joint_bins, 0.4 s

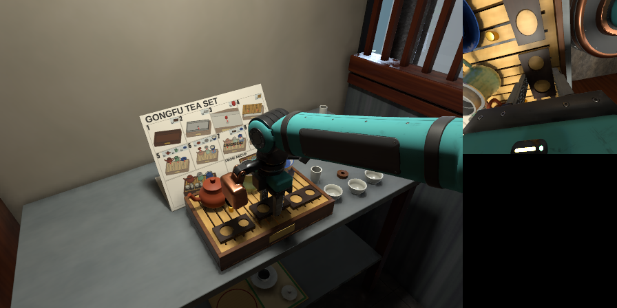R joints -13 -10 117 0 72 -80, 532 108 888, 1 0 -100, -100 -6 -1, 49. Camera 76 397 1425, 76 -32 -57, -42 -90 -6

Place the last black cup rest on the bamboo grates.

129 130 130 129 126 127 101
